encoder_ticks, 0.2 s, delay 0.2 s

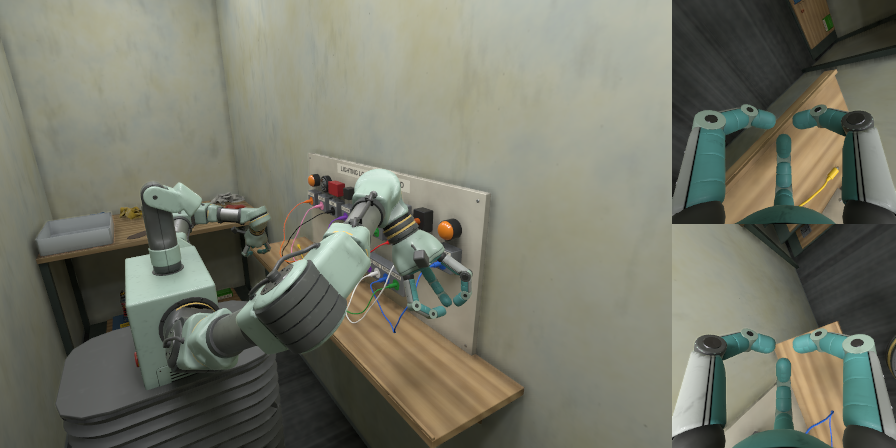R joints 157 56 -129 103 -140 133 41, 441 -476 285, 29 -51 -81, -40 70 -59, 22, tips 0 -19 133, 17 10 132, -17 9 132. L joints 136 78 -137 114 -161 129 71, 383 585 42, 2 59 -81, 4 81 59, 23, tips 0 19 133, 17 -9 132, -17 -10 133. Torso joints 215. Base. Camera -5 -894 640, 45 84 -31, 88 -48 -4
3835,2685,580,3224,457,3566,2509,22,0,-19,133,17,10,132,-17,9,132,3590,2931,494,3349,218,3518,2859,23,0,19,133,17,-9,132,-17,-10,133,215,0,0,2048

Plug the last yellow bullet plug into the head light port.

3835,2685,580,3224,457,3566,2509,22,0,-19,132,17,9,132,-17,9,132,3457,2867,570,3251,302,3330,2882,23,0,19,133,17,-9,132,-18,-10,133,215,0,0,2048
